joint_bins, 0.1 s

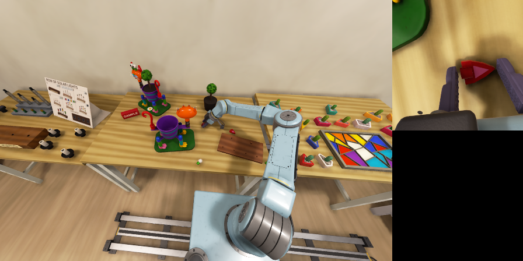R joints 29 82 72 90 -66 57 -60, 606 196 23, -10 57 -81, 99 0 -12, 47. Torso joints 512. Base. Camera 16 192 694, 63 6 -78, 10 -100 0

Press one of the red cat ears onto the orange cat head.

131 126 131 128 128 133 126 166 128 128 128 128
